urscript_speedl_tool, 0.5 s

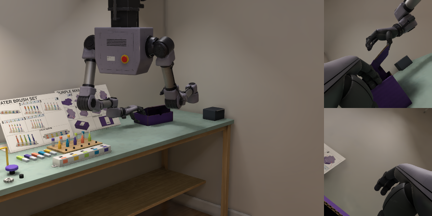R 19 514 2943, -66 58 48, -46 -82 34, 57, tips 15 11 124, 24 83 125, 5 83 125, -14 84 122, -36 83 109. L -140 635 2878, 59 69 42, -56 72 -40, 48, tips 15 -16 124, 23 -79 126, 5 -79 126, -14 -78 122, -35 -78 110. Base. Camera 693, 0 19 98, 100 0 0

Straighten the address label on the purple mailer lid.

speedl(in_tool([0.005, -0.123, 0.059, 0.10, 0.00, 0.00]), a=5) # right
rq_move(102) # right
set_thumb([0.000, 0.000, 0.000]) # right
set_index([0.000, 0.000, 0.000]) # right
set_middle([0.000, 0.000, 0.000]) # right
set_ring([0.000, 0.000, 0.000]) # right
set_little([0.000, 0.000, 0.000]) # right
speedl(in_tool([0.000, 0.000, 0.000, 0.00, 0.00, 0.00]), a=5) # left
rq_move(167) # left
set_thumb([0.000, 0.000, 0.000]) # left
set_index([0.000, 0.000, 0.000]) # left
set_middle([0.000, 0.004, -0.001]) # left
set_ring([0.000, -0.003, 0.000]) # left
set_little([0.000, 0.000, 0.000]) # left
set_base([0.000, 0.000, 0.000])
